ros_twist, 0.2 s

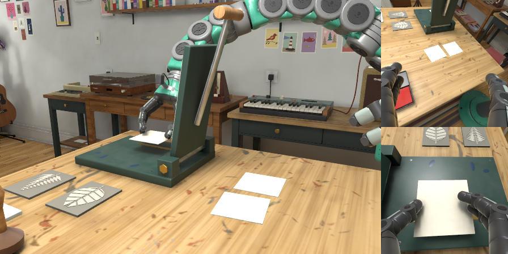R 849 -203 76, 42 49 -76, 81 -58 8, 63, tips 0 -44 145, 12 28 145, -12 44 147. L 556 308 230, 29 -75 -59, -89 -44 11, 126, tips 0 75 145, 12 -74 147, -12 -74 147. Camera 837 637 308, -10 -96 -26, -99 10 -1

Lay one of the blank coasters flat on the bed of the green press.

right_twist: {linear: {x: 0.074, y: 0.090, z: -0.077}, angular: {x: 0.00, y: 0.00, z: 0.00}}
right_gripper: {position: 0.048}
right_thumb: {thumb_x: 0.000, thumb_y: 0.000, thumb_z: 0.000}
right_index: {index_x: 0.000, index_y: 0.000, index_z: 0.000}
right_middle: {middle_x: 0.000, middle_y: 0.000, middle_z: 0.000}
left_twist: {linear: {x: 0.000, y: 0.000, z: 0.000}, angular: {x: 0.00, y: 0.00, z: 0.00}}
left_gripper: {position: 0.126}
left_thumb: {thumb_x: 0.000, thumb_y: 0.000, thumb_z: 0.000}
left_index: {index_x: 0.000, index_y: 0.000, index_z: 0.000}
left_middle: {middle_x: 0.000, middle_y: 0.000, middle_z: 0.000}
